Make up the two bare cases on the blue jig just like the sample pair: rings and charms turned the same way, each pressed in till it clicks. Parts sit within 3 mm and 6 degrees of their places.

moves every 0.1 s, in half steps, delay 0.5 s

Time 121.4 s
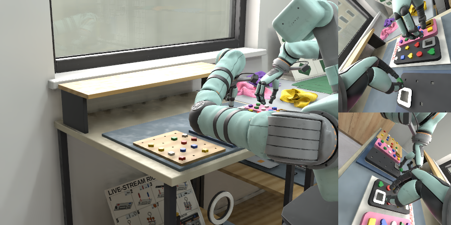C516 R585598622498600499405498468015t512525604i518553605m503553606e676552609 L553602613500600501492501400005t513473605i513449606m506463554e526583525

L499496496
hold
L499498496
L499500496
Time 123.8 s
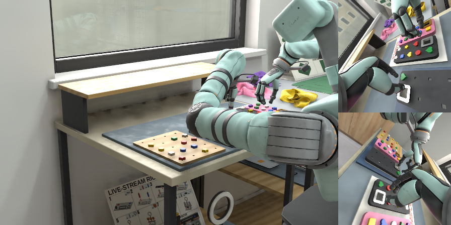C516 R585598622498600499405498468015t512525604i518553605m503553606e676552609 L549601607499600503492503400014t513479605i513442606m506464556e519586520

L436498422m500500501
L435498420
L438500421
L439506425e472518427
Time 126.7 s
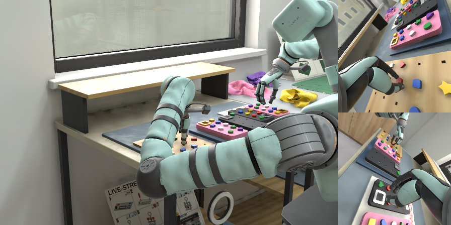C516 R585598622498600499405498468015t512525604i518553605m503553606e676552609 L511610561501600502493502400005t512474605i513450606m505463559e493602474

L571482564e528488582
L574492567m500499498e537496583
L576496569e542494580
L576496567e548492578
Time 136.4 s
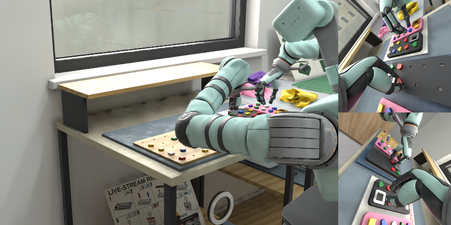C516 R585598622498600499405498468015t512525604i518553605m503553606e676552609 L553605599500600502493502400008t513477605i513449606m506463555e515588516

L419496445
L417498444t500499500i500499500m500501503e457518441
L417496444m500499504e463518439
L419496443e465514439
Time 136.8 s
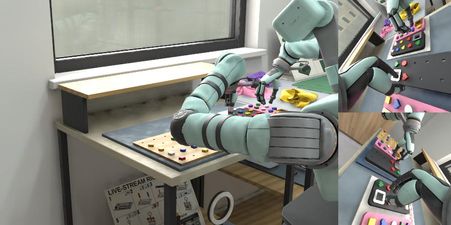C516 R585597622498600499405498468015t512525604i518553605m503553606e676552609 L546601594500600502493502400015t513480605i513444606m506463556e509587512

L419498443i500501500m500499501
L417498444m500499501
L417496444
L419498443
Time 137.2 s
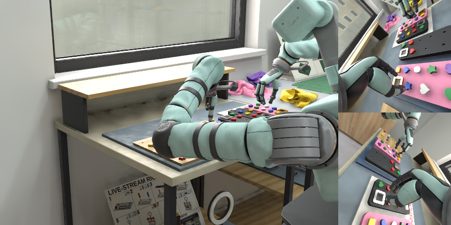C516 R585597622498600499405498468015t512525604i518553605m503553606e676552608 L525601581500600503493503400015t513480605i513440605m506465561e499590498

L419500443
L422506446498500501500e491512451
L427512451e495518460
L444526461
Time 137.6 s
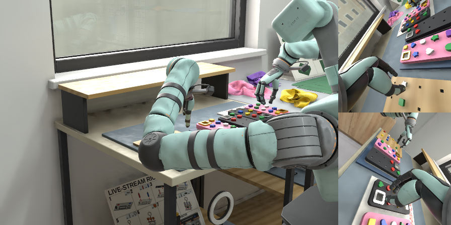C516 R585598622498600499405498468015t512525604i518553605m503553606e676552608 L507601569500600503493503400015t513480605i513441605m506463562e492592483

L464536474
L484532486
L497524495
L502512499
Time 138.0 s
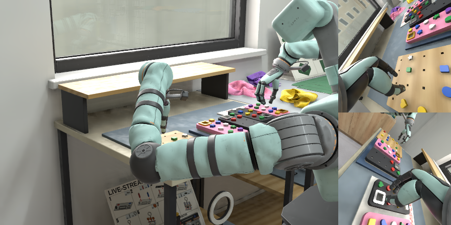C516 R585598622498600499405498468015t512525604i518553605m503553606e676552608 L492603559500600502493502400015t513480605i513441605m506463562e490594470

hold
hold
hold
L501498498500502500500t500494500i500505500
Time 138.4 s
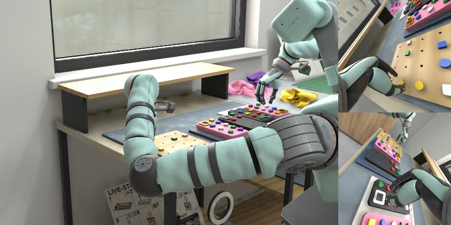C516 R585597622498600499405498468015t512525604i518553605m503553606e676552608 L487610555500600502493502400015t513480605i513441605m506463562e490598466

L499502496
Li500506500
L501498498t500495500i501506500
Lt500495500i501506500
Lt500496500
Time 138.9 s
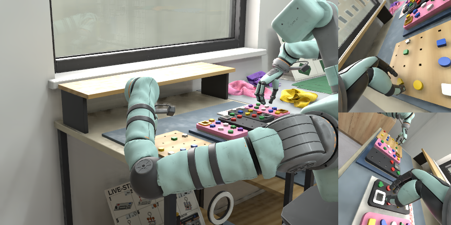C516 R585598622498600499405498468015t512525604i518553605m503553606e676552609 L487611555500600502492502400014t513479605i513442605m506463562e490599466

Lt500495498i500504498m500500499
Lt501492497i501507497m500500497
hold
Lt501491498i501508498m500500497
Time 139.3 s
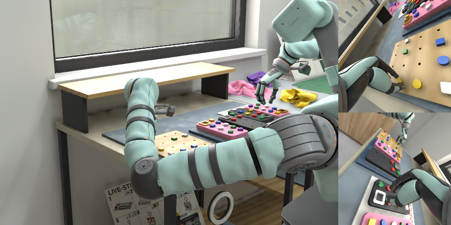C516 R585598622498600499405498468015t512525604i518553605m503553606e676552609 L487611555500600501492501400006t513475605i513448606m506463562e490599466

L501490498m500500497
L502480499
L506462500
L514450507m500500497
L541456522
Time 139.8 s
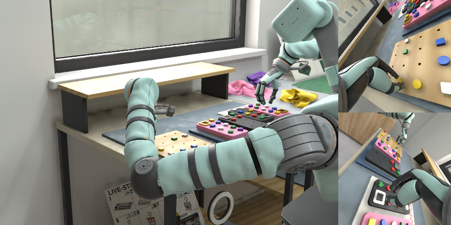C516 R585598622498600499405498468015t512525604i518553605m503553606e676552609 L487611555500600501492501400005t513474604i513449605m506463560e490599466

L568468538
L583482546e511496557
L588492549e516502562
L590496550502500499500e521500563
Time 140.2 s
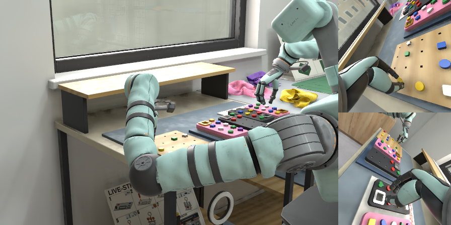C516 R585598622498600499405498468015t512525604i518553605m503553606e676552608 L488606556500600501492501400005t513474605i513449606m506463557e489594468

L590496550e524498566
L590496549e528496567
L590496549e533496568
L588496549
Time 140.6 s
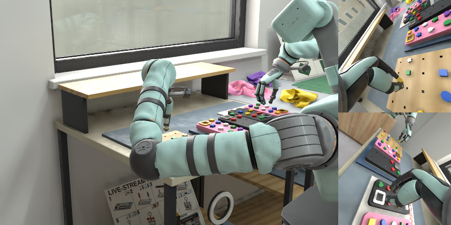C516 R585598622498600499405498468015t512525604i518553605m503553606e676552609 L503601565500600501492501400005t513474605i513449606m506463555e491592479

L588498549
L590498549
L590496549
L588496549
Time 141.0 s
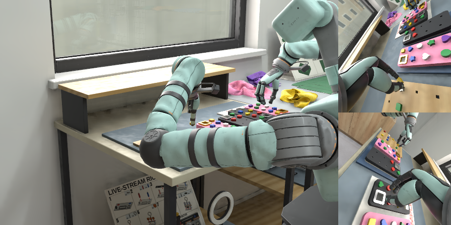C516 R585598622498600499405498468015t512525604i518553605m503553606e676552608 L523600577500600501492501400005t513474605i513449606m506463555e497590494

L585496548
L573498541
L560502532502498499500e550504539
L538510519
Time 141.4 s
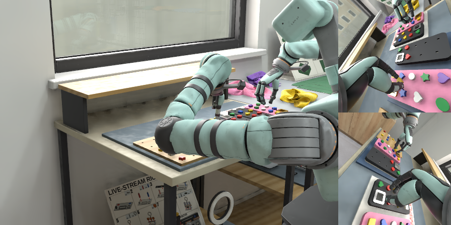C516 R585598622498600499405498468015t512525604i518553605m503553606e676552609 L545601590500600501492501400005t513474605i513449606m506463555e507586509

L517518508
L504512501
hold
hold
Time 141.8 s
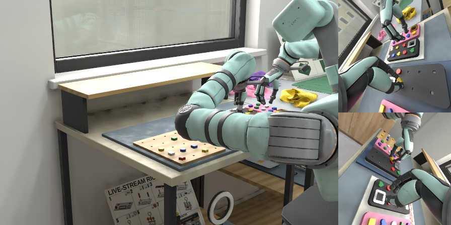C516 R585598622498600499405498468015t512525604i518553605m503553606e676552609 L560601599500600501492501400005t513474605i513449606m506463555e519584521

hold
L499496496
L497496497
L497498497
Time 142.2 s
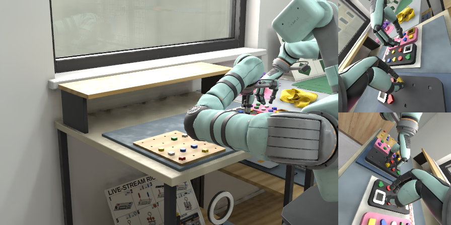C516 R585598622498600499405498468015t512525604i518553605m503553606e676552609 L564604602500600502493502400005t513474605i513449606m506463555e521586522

L499502496
L501504496
L501504496
L499504498
L499506498
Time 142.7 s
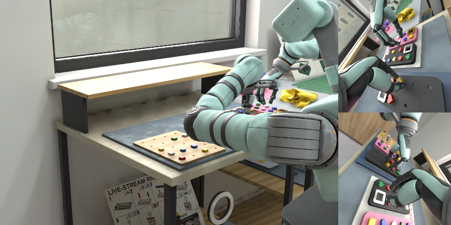C516 R585598622498600499405498468015t512525604i518553605m503553606e676552609 L564604602500600502493502400005t513474605i513449606m506463555e521586521

hold
hold
L499502498t500494498i501507498
L499500498t500498500i500502500
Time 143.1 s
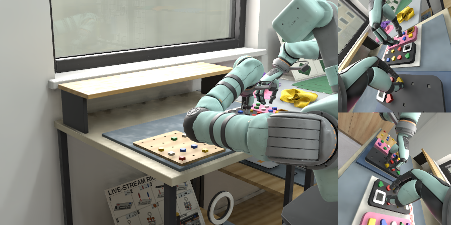C516 R585598622498600499405498468015t512525604i518553605m503553606e676552609 L564605601500600502493502400005t513473605i513449606m506463555e521587521

L499498498t500501500i500499500
L499494496t500501500i500498500
L498482492500502500500t500502500i500498500
L493470488t500502500i500497500
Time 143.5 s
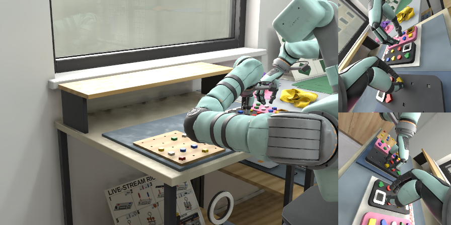C516 R585598622498600499405498468015t512525604i518553605m503553606e676552609 L564605601500600502493502400005t513473605i513448606m506463555e521587521

L478474463502502499500t500505500i500495500m500500501
L463486438502504499500t500505500i500495500m500501503
L449494425500506500500m500502504
L443496418498506501500m499500505
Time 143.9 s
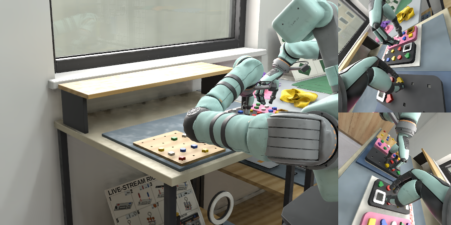C516 R585598622498600499405498468015t512525604i518553605m503553606e676552609 L563603601500600501492501400008t513475605i513446606m506463555e520586521

L444498415498506501500m499499504
L444498415498506499500m500499503
L444498415498506499500i500500499e452518422
L444498414498508501500e460518420
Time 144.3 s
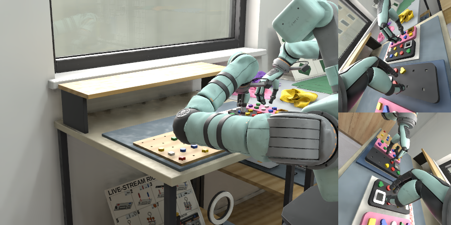C516 R585598622498600499405498468015t512525604i518553605m503553606e676552609 L556601590500600503489503401014t513480605i513441606m506464557e510587513

L442498416496508501500m500500501e463514415
L442500416496506499500e468510409
L445504417498506499500e475514405
L450512422498506501500e484520409
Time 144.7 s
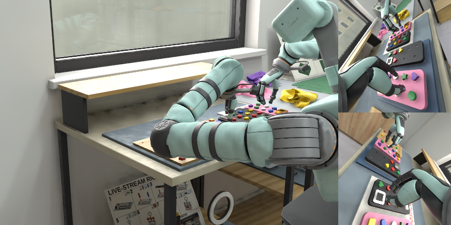C516 R585598622498600499405498468015t512525604i518553605m503553606e676552609 L542601569501600503484503401016t513480605i513441605m506464562e497590495

L461526440498504501500
L473536462498504501500
L487534481
L496526493
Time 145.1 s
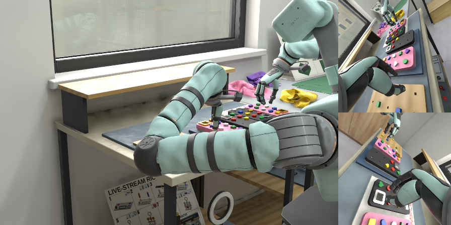C516 R585598622498600499405498468015t512525604i518553605m503553606e676552608 L531602553501600503480503402016t513480605i513441605m505464562e490593475

L501512498
hold
hold
L499500498t500496499i500502500
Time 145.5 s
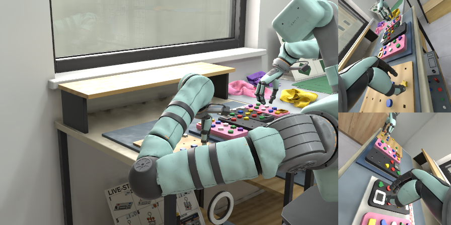C516 R585598622498600499405498468015t512525604i518553605m503553606e676552609 L525610544501600502477502403016t513480605i513441605m505464562e490599462

L499504498t500494499i500504500
Lt500494500
Li500504500
Lt500497500i500504500
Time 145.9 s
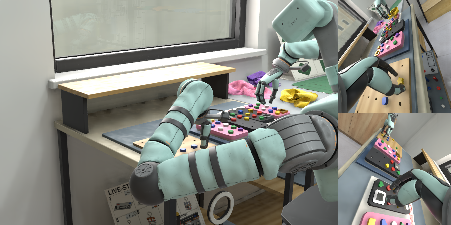C516 R585597622498600499405498468015t512525604i518553605m503553606e676552609 L525611544500600502477502403016t513480605i513441605m505464562e491600462

Lt500495500i500504500
Lt500495500i500504500
Lt500498500i500501500
Lt500495498i500504499m500500499
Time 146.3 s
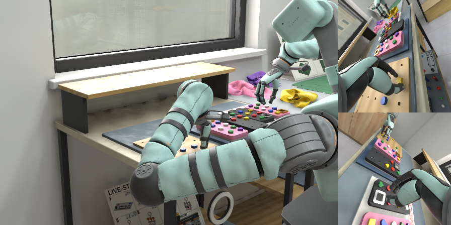C516 R585597622498600499405498468015t512525604i518553605m503553606e676552609 L525611544500600501477501403009t513476605i513445605m505464562e491600461

Lt501493497i501506498m500500497
L501492498
L502480499t501492498i501507498m500500497
L505462503t500495499i500505499m500500497
L512450513t500496499i500504499
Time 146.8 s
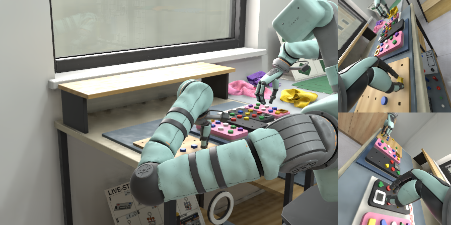C516 R585598622498600499405498468015t512525604i518553605m503553606e676552609 L525611544500600501477501403006t513474605i513447605m506464562e491600461

L531456539e501476564
L551468565t500496499e513484594
L560482579e523490602
L563492582502500499500e533496599
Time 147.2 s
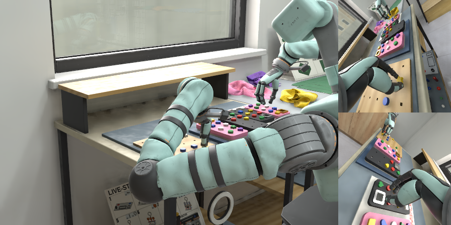C516 R585598622498600499405498468015t512525604i518553605m503553606e676552609 L525607544500600501477501403005t513473604i513448605m506463559e490597463

L563496582t500495499i501505499e540498595
L564496584t500494499i501506499e548498593
L565496582t501493498i501506498m500499499e554498587
L563496581i501507498m500499498e558498578
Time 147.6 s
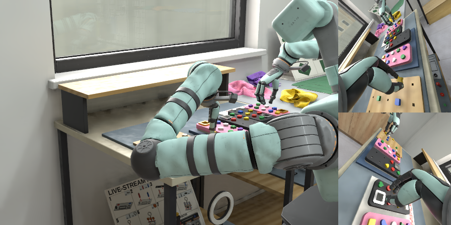C516 R585598622498600499405498468015t512525604i518553605m503553606e676552609 L536601560500600501477501403005t513473604i513448605m506463557e492591481

L556498572t501492498e555500566
L547504558i501507498m500500498
L528512536
L512518515
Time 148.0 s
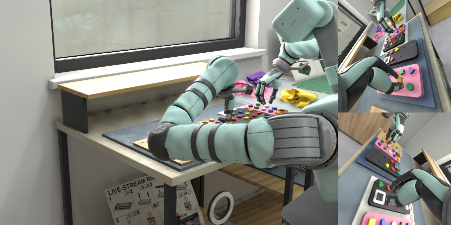C516 R585598622498600499405498468015t512525604i518553605m503553606e676552609 L549600577501600500477500403005t512473604i513448605m506463557e502589502

L505512503t500494498i501506498
Lt500496499i500505499m500500501
hold
Li501505499m500500502
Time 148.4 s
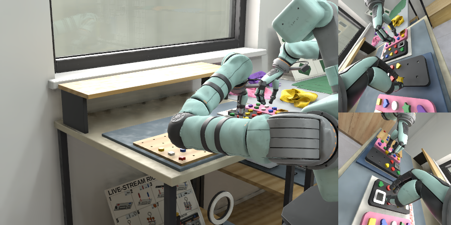C516 R585598622498600499405498468015t512525604i518553605m503553606e676552609 L558602590501600501477501403005t513473604i513448605m506463555e512588514

hold
hold
L499498498501498502500
L499500498
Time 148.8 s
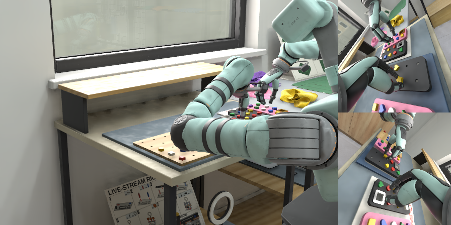C516 R585598622498600499405498468015t512525604i518553605m503553606e676552609 L559604591501600502477502403005t512473604i513448605m506463555e512590514

L499502498
L499504496
L501504496
L501504498
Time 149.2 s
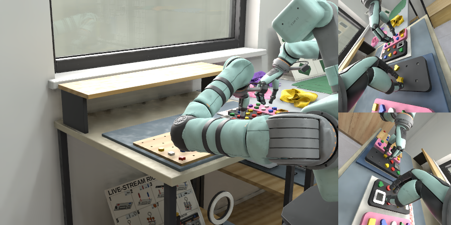C516 R585598622498600499405498468015t512525604i518553605m503553606e676552609 L559604591500600502478502403005t512473604i513448606m506463556e512590514

L501506498
hold
L499506498t502495499
Lt502494499i501506498
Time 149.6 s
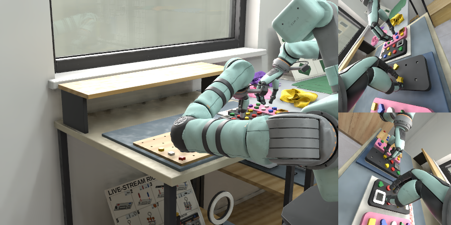C516 R585598622498600499405498468015t512525604i518553605m503553606e676552609 L559605591500600502478502402005t512473604i513448605m506463556e512591514

Li501507498
Lt501495499i500506498m500500499
L499504498t500498500i500502500m500500499
L499500498t500501500i500499500m500500501
L499498498t500502500i500498500m500500501
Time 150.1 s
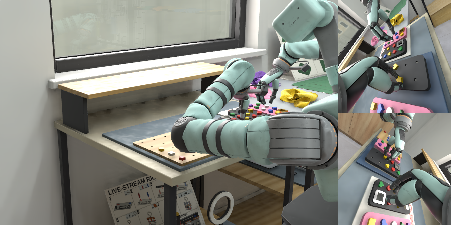C516 R585598622498600499405498468015t512525604i518553605m503553606e676552609 L559605591500600502478502402005t512473604i513448605m506463556e512591514

L499494498t500503500i500498500
L498482494502502499500t500503500i500497500
L493470488502504499500t500506500i500494500
L473474470500512500500i500495500m500500502
L452486451500522500500
L436494438500528500500m500501504
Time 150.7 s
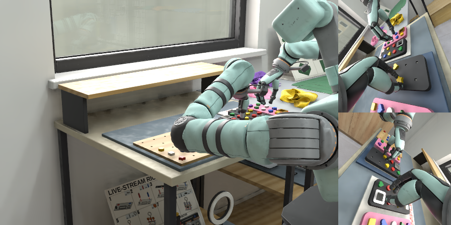C516 R585598622498600499405498468015t512525604i518553605m503553606e676552609 L559605591500600502478501402008t512475605i513446605m506463557e512590514

L430498432498530499500m499501504e458526437
L428498430498530499500e464526435
L428498432498530501500
L430498432498530501500
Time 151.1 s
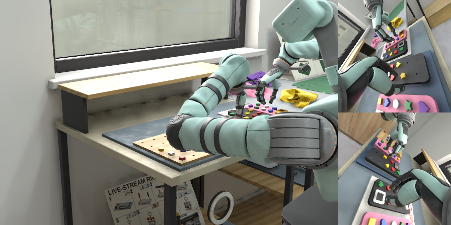C516 R585598622498600499405498468015t512525604i518553605m503553606e676552609 L551601583500600503466502406016t512480605i513441605m506463558e507590508

L430500430498530501500
L430506432498530501500
L436514438498528501500e486518448
L452526453498524499500
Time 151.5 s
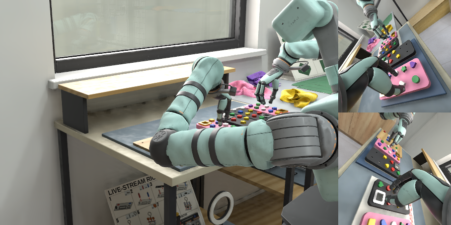C516 R585597622498600499405498468015t512525604i518553605m503553606e676552608 L537601570501600502448502415016t512481605i513440606m505464562e498594493

L469536469498520499500
L483532484
L496524493
L501512498
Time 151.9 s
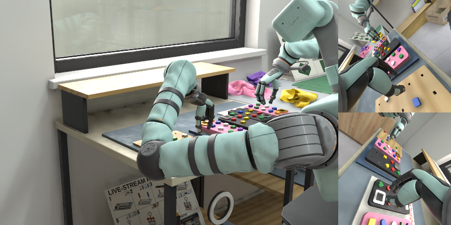C516 R585598622498600499405498468015t512525604i518553605m503553606e676552608 L521604555501600502429502430016t512481605i513440606m505464562e493597479

hold
hold
hold
L499502498501502502500t501495500i500506500
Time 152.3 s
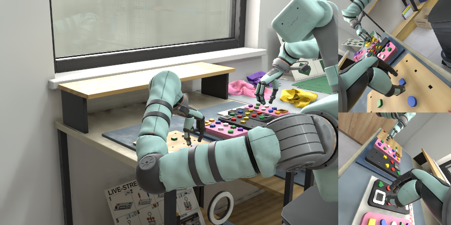C516 R585598622498600499405498468015t512525604i518553605m503553606e676552608 L518610552502600501424502435016t512481605i513440606m505464562e493601475

L499504498
L499502498t501495500i500506500
Lt500496500i500506500
Lt500496500i500506500
Lt500495500i500506500
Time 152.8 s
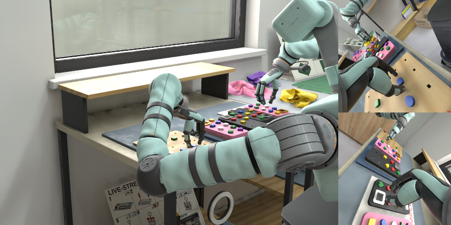C516 R585598622498600499405498468015t512525604i518553605m503553606e676552608 L518611552501600501424502435015t512480605i513441606m505464562e493602475

Lt500495500i501507500
Lt500497499i500504499
Lt500493498i501508497m500500499
Lt500492497i501508496m501500497
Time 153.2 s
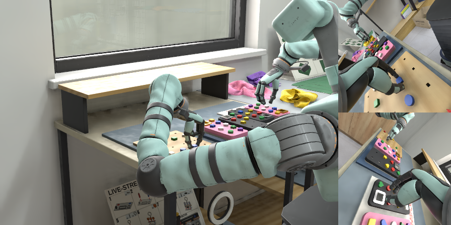C516 R585598622498600499405498468015t512525604i518553605m503553606e676552609 L518611552501600501424501435006t513475605i513449606m505464562e493602475

Lt501490498i502510497
Lm500500497
L501492498m500500497
L501482498
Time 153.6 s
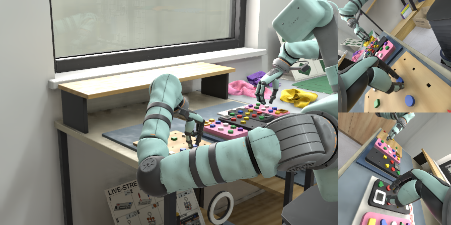C516 R585598622498600499405498468015t512525604i518553605m503553606e676552609 L518611552501600501424501435005t513474605i513450606m505464562e493602475

L504462501
L514450507m500500497
L536456528
L560468548e518488568
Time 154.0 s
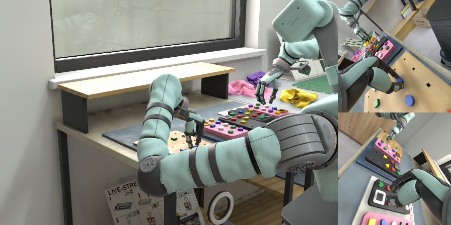C516 R585598622498600499405498468015t512525604i518553605m503553606e676552609 L518611552501600501424501435004t513474605i514451606m505464558e493602475

L574482559
L579492564502500499500
L581494563
L581496561
